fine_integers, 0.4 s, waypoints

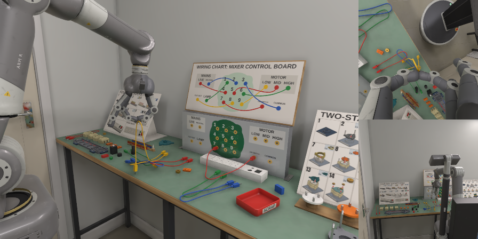R 502 100 218, -10 0 -99, -87 48 9, 0, tips 0 -9 158, 30 94 176, 0 9 160, -30 95 176. Base. Camera 47 -651 416, 65 73 -22, 75 -66 -1
50153,10001,21808,15537,-26269,-741,0,0,-855,15764,3034,9427,17621,0,909,16015,-3034,9454,17617,0,0,0

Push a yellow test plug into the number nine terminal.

50031,9985,22390,15510,-26288,-733,0,0,-412,15496,3034,9425,17674,0,29,15536,-3034,9453,17616,0,0,0
